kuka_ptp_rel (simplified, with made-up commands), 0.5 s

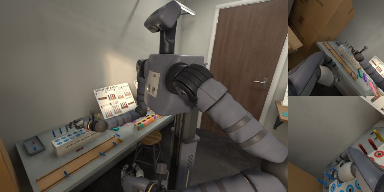R joints -2 10 -19 97 -71 -59 169, 566 -283 149, 99 -2 -15, -2 -100 -1, 6, tips 15 32 125, 15 62 126, 6 44 74, -9 41 66, -21 39 59. L joints -39 45 -1 116 127 -41 -21, 281 162 151, -17 -96 -24, -99 16 5, 6, tips 15 -32 125, 15 -62 125, 7 -44 74, -10 -40 66, -21 -39 59. Torso joints 802. Base. Camera 383 577 603, -34 -88 -32, -94 35 1

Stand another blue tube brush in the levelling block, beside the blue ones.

R: PTP_REL {A1 -1.85, A2 1.96, A3 -2.12, A4 8.87, A5 3.53, A6 -1.14, A7 -9.73}
R: GRIP(6.2)
L: PTP_REL {A1 -0.07, A2 0.04, A3 0.06, A4 0.10, A5 0.01, A6 0.03, A7 0.04}
L: GRIP(6.8)
